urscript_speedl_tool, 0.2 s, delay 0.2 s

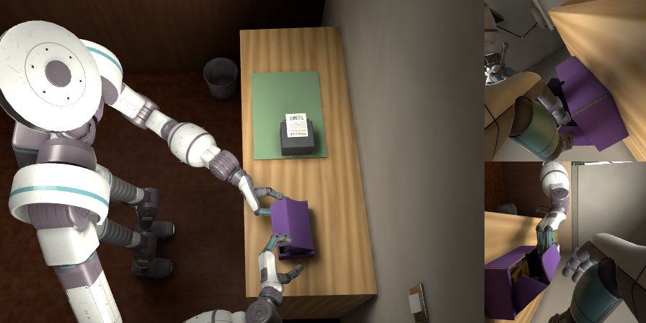R 106 1408 323, 69 56 47, -45 -18 87, 70, tips 22 12 153, 30 103 155, 6 103 155. L 100 1498 524, 100 6 -8, 8 -1 100, 0, tips 20 -46 152, 30 -63 154, 6 -65 153. Base. Camera 2393, -3 91 42, 100 3 0

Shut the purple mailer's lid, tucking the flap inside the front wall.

speedl(in_tool([-0.068, 0.034, 0.145, -0.33, 0.61, 0.11]), a=5) # right
rq_move(104) # right
set_thumb([0.000, 0.000, 0.000]) # right
set_index([0.000, 0.000, 0.000]) # right
set_middle([0.000, 0.000, 0.000]) # right
speedl(in_tool([0.000, 0.000, 0.000, 0.00, 0.00, 0.00]), a=5) # left
rq_move(255) # left
set_thumb([0.000, 0.000, 0.000]) # left
set_index([0.000, 0.000, 0.000]) # left
set_middle([0.000, 0.000, 0.000]) # left
set_base([0.000, 0.000, 0.00])
